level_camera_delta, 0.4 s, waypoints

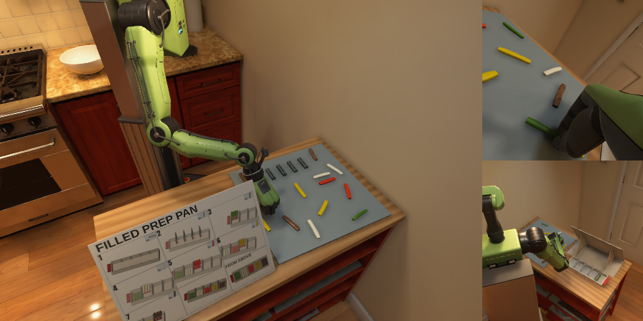R 84 807 588, 1 100 1, 60 0 -80, 0, tips 15 37 124, 17 54 126, 7 44 72, -10 40 64. Base. Camera 830, -1 69 72, 100 1 0

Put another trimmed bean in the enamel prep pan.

R500480500498500500500t501508497i501491497m500500496r500500496 B500500500
